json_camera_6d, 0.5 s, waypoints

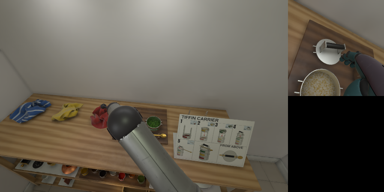R -138 182 918, -6 82 56, 43 -49 76, 96, tips 15 -27 115, 21 120 115, 4 121 117, -13 121 113, -29 117 92. Base. Camera 876, 0 -75 -67
{"arm": {"position": [-0.138, 0.182, 0.918], "rotation": [-0.902, -0.288, 0.322, 0.428, -0.490, 0.760], "gripper": 0.096, "thumb": [0.015, -0.027, 0.115], "index": [0.021, 0.120, 0.115], "middle": [0.004, 0.121, 0.117], "ring": [-0.013, 0.121, 0.113], "little": [-0.029, 0.117, 0.092]}, "base": [0.000, 0.000, 0.000]}

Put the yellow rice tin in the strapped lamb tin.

{"arm": {"position": [-0.152, 0.211, 0.947], "rotation": [-0.899, -0.297, 0.323, 0.433, -0.484, 0.761], "gripper": 0.096, "thumb": [0.015, -0.027, 0.115], "index": [0.021, 0.120, 0.115], "middle": [0.004, 0.121, 0.117], "ring": [-0.013, 0.122, 0.113], "little": [-0.029, 0.117, 0.092]}, "base": [0.000, 0.000, 0.000]}
